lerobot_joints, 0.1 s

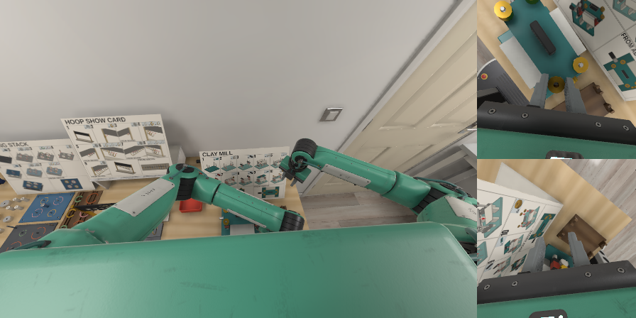R joints 38 52 -62 119 -123 90 104, 447 -251 199, 0 1 -100, -72 -70 0, 37. L joints 52 -10 -111 97 -139 110 159, 303 -106 137, 34 33 -88, 70 -71 1, 26. Torso joints 908. Base. Camera 127 -8 839, 58 -3 -82, -6 -100 0
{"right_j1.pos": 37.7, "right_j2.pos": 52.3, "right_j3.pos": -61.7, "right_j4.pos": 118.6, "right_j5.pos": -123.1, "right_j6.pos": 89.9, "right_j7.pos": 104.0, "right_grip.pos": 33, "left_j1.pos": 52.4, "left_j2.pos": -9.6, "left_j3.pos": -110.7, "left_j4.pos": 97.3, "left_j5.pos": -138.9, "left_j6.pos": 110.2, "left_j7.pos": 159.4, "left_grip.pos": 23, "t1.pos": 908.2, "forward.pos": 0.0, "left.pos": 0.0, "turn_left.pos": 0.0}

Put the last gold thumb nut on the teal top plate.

{"right_j1.pos": 37.7, "right_j2.pos": 52.3, "right_j3.pos": -61.7, "right_j4.pos": 118.5, "right_j5.pos": -123.1, "right_j6.pos": 89.9, "right_j7.pos": 103.9, "right_grip.pos": 33, "left_j1.pos": 52.6, "left_j2.pos": -9.4, "left_j3.pos": -110.6, "left_j4.pos": 97.4, "left_j5.pos": -138.8, "left_j6.pos": 110.1, "left_j7.pos": 159.2, "left_grip.pos": 0, "t1.pos": 908.4, "forward.pos": 0.0, "left.pos": 0.0, "turn_left.pos": 0.0}
